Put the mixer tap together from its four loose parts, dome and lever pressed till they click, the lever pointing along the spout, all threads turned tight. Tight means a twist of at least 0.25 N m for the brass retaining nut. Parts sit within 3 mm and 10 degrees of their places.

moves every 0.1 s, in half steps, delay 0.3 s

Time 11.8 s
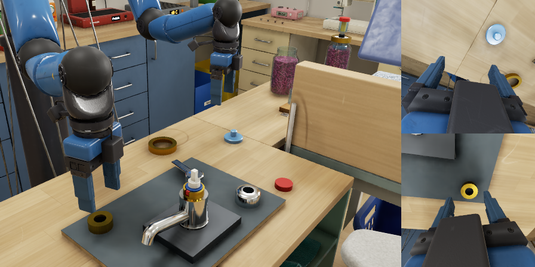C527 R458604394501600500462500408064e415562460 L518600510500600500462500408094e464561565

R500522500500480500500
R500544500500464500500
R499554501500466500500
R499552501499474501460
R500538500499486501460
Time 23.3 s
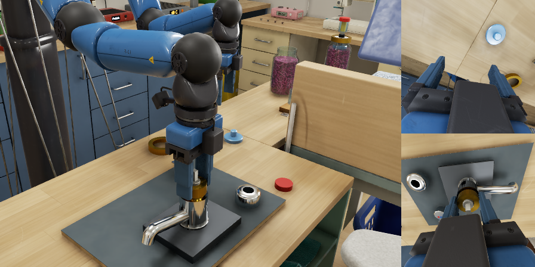C527 R500598394500600500433500426044e442540449 L518600510500600500462500408094e464561565

R500500500500618500500
R500500500500618500500
R500500500500616500500
R500500500500616500500
R500500500500618500500
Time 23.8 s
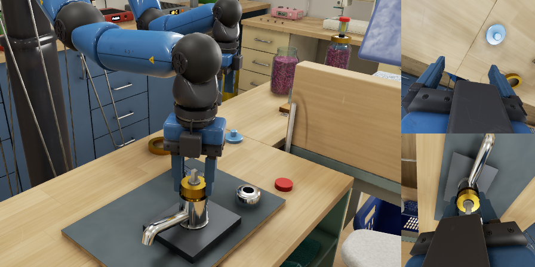C527 R500598394500600500404500529044e442540449 L518600510500600500462500408094e464561565

R500500500500618500500
R500500500500610500500
R500500500500568500500
R500500500500524500500
hold
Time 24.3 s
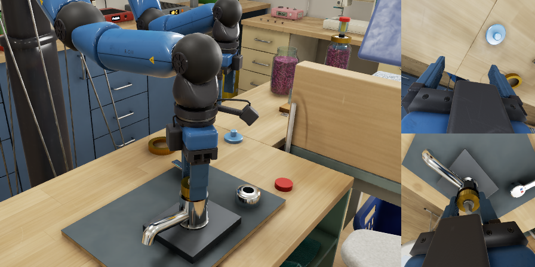C527 R500598394500600500484500599044e442540449 L518600510500600500462500408094e464561565

hold
R500500500500500500511
hold
hold
hold
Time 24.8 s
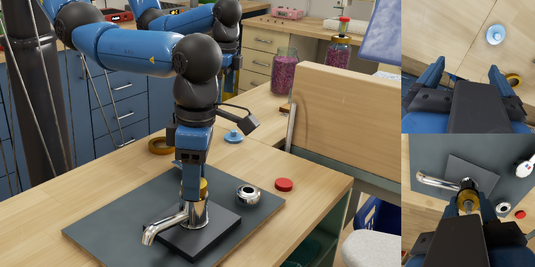C527 R500598394500600500514500599044e442540449 L518600510500600500462500408094e464561565

R499498501500490500500
R499498501500450500500
R500500500500406500500
R500500500500386500500
R500498500500384500500
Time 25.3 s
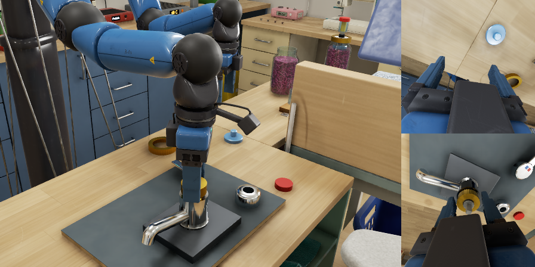C527 R500598394500600500506500600055e442540449 L518600510500600500462500408094e464561565

R499498501500384500500
R499500501500384500500
R500500500500382500500
R500500500500382500500
R500498500500384500500
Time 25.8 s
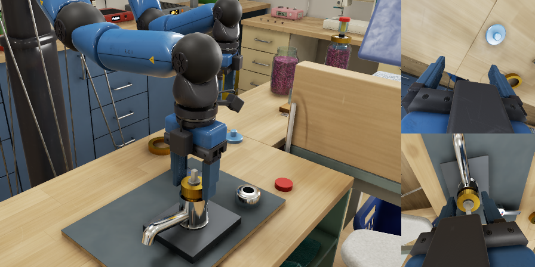C527 R500598394500600500415500553055e442540450 L518600510500600500462500408094e464561565

R500498500500382500500
R500498500500382500500
R499500501500384500500
R499500501500384500500
R500500500500382500500
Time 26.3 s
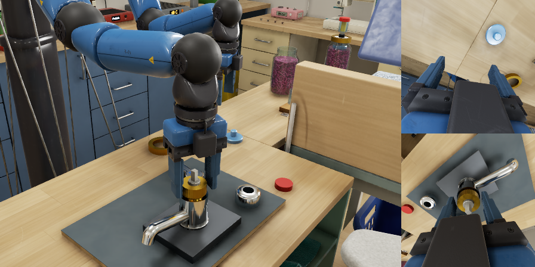C527 R500598394500600500416500446055e442540450 L518600510500600500462500408094e464561565

R500500500499382501500
R500498500499384501500
R500498500500384500500
R500498500500382500500
R499500501500382500500
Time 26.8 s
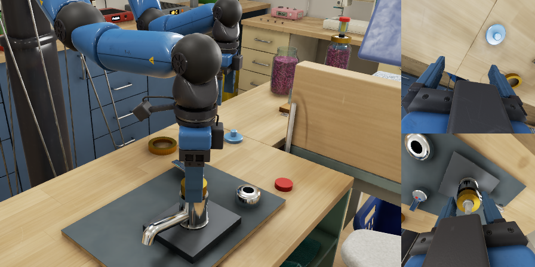C527 R500598394500600500522500402055e442540450 L518600510500600500462500408094e464561565

R499500501500382500500
R500500500500384500500
R500500500500392500460
R500498500500432500460
R500498500500476500460
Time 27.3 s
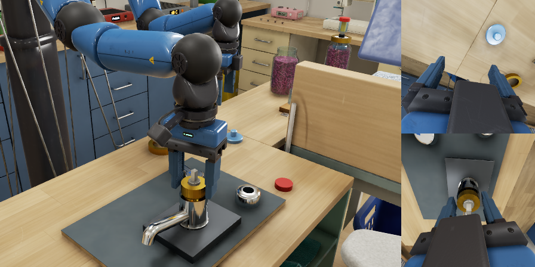C527 R500598394500600500594500467055e442540450 L518600510500600500462500408094e464561565

hold
R500500500500500500460
R500500500500500500490
R500500500500508500490
R500500500500550500490
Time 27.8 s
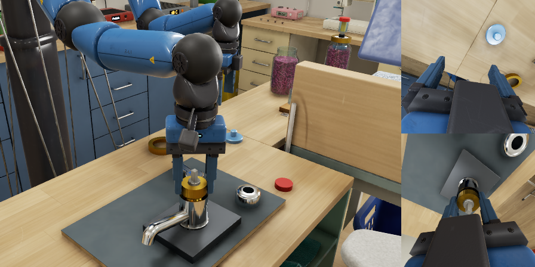C527 R500598394500600500600500508044e442540449 L518600510500600500462500408094e464561565

R500500500500596500500
R500500500500614500500
R500500500500616500500
R500500500500616500500
R500500500500618500500
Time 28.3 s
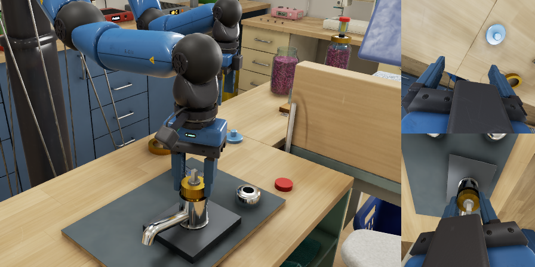C527 R500598394500600500592500460044e442540449 L518600510500600500462500408094e464561565

R500500500500618500500
R500500500500618500500
R500500500500618500500
R500500500500616500500
R500500500500616500500
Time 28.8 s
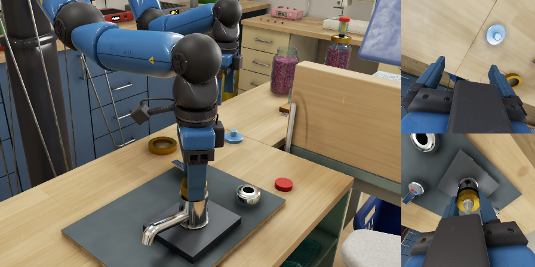C527 R500598394500600500504500400044e442540449 L518600510500600500462500408094e464561565

R500500500500618500500
R500500500500618500500
R500500500500618500500
R500500500500618500500
R500500500500616500500
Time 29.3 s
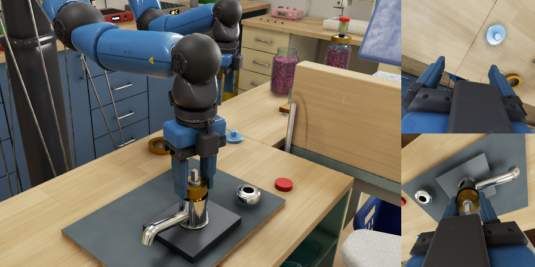C527 R500598394500600500412500452044e442540449 L518600510500600500462500408094e464561565

R500500500500616500500
R500500500500618500500
R500500500500618500500
R500500500500618500500
R500500500500618500500
